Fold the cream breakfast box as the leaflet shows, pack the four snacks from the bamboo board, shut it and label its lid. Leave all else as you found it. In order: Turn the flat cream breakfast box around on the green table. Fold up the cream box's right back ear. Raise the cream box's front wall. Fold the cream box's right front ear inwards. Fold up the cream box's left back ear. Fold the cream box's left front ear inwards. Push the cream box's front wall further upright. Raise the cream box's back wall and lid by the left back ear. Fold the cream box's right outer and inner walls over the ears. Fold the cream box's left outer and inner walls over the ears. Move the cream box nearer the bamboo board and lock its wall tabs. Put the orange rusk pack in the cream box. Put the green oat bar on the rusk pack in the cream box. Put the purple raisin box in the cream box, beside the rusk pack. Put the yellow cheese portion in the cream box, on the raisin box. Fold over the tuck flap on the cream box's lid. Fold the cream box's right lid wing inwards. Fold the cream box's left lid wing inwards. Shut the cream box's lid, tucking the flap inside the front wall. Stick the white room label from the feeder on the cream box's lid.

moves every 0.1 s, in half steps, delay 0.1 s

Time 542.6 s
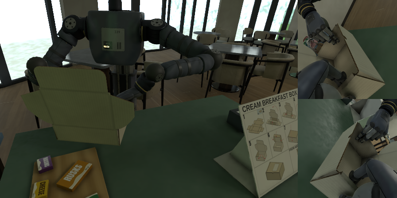C526 R425601413504597475599494492003t515535624i523553626m508554625r490543556l478542551e360588480 L483600410493597476600506496003t516465624i525447626m507446625r490457556l478458551e578549464

B499500572
B499500576
L503500500500498500500 B499500578
B499500579
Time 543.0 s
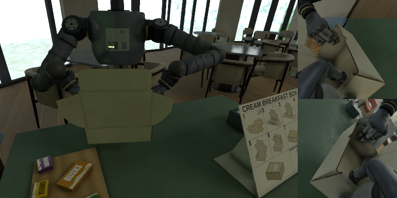C526 R451600409509597477599494514003t515535624i523553626m508554625r490543556l478542551e374588459 L508600419498597475598506518003t516465624i525447626m507446625r490457556l478458551e590549493

B499500578
B499500575
B500500569
B500500563
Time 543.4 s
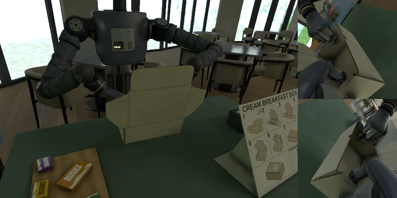C526 R479600411514597479593494536003t515536624i523553626m508554625r490543556l478542551e392588443 L533600434504597475591507540003t515465624i525447626m507446625r490457556l478458551e595549523

B499500554
L499498499 B499500545
B500500534
Lt501471487i495514494m498514492 B500500523
